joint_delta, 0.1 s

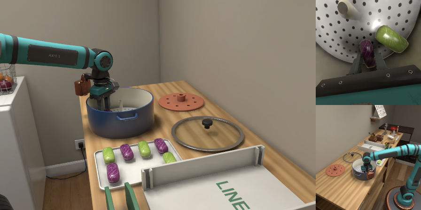R joints -10 -9 115 0 74 -110, 549 89 902, -1 0 -100, -86 -50 0, 30. Camera 192 -942 1381, 48 79 -39, 85 -53 -2

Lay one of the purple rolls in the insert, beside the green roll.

R498500500496497503514
